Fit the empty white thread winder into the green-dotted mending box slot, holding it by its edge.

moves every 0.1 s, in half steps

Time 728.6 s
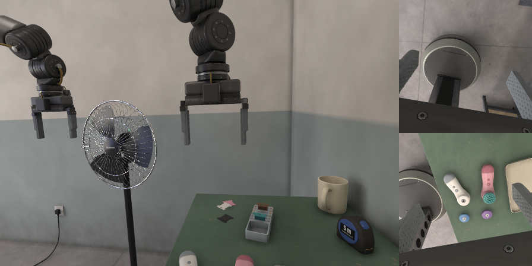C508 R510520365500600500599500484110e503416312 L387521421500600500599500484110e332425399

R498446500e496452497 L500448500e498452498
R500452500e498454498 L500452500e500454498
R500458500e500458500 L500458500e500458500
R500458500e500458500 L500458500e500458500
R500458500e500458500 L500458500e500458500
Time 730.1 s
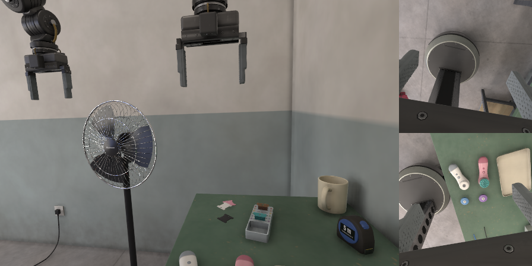C508 R509491365500600500599500484110e504386312 L387491420500600500599500484110e332395399

hold
hold
L498498500
hold
R500500502
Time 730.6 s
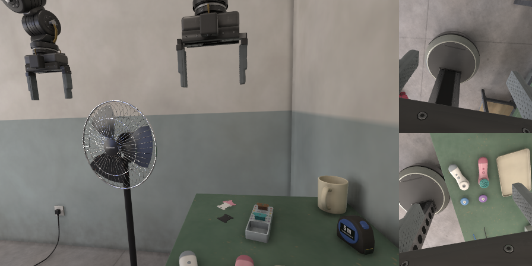C508 R509491365500600500599500484110e504386312 L387491421500600500599500484110e332395399

R503506507504498501500
R509514516510498500500
R514520525516496499500
R519528532520496500500
R523534541527494499500
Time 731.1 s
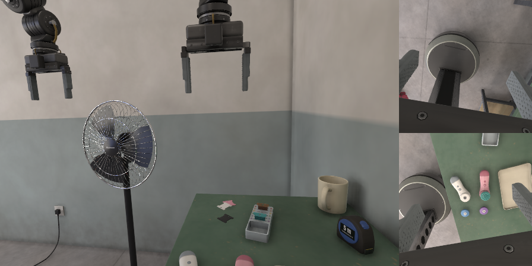C508 R512495370500600510599502487110e508391310 L387491421500600500599500484110e332395399

R528540548531496498500
R533542555536498494500e543576463
R536544559540500493500
R540548562543502489500
R544550559543506488500e537610464
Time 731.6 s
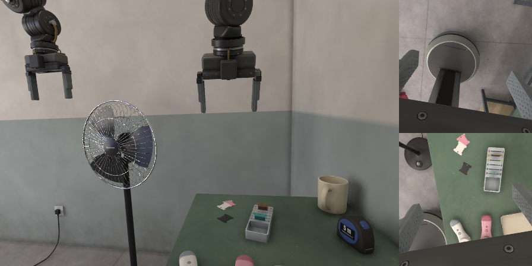C508 R521506384504592540599500489110e518410302 L387491421500600500599500484110e332395399

R546554557541512485500e533622461
R547556553539518485500e525630464
R549560543536524482500e516634470
R547566533532530481500
R541570520526534482500e494646477
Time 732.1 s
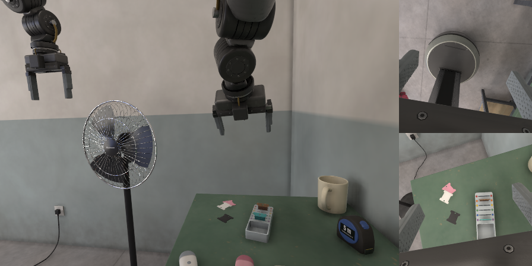C508 R533521396525573564596493471110e523444294 L387491421500600500599500484110e332395399

R535580506519538483500e485642483
R526584501515540486500e473642493
R513588498509540494500
R497586506506538501500
R481586517505534505500
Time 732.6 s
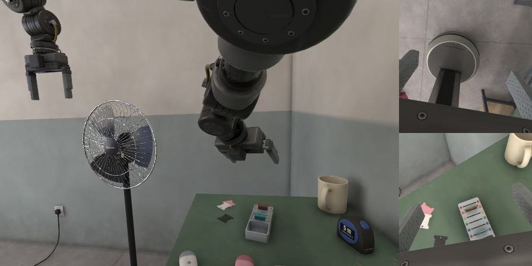C508 R539542397551563558580490441110e516479293 L387491421500600500599500484110e332395399

R466584528502530509500
R453576534500526512500
R442568540500522512500
R436560539498518512500e442576552
R434552539498514512500e442568550
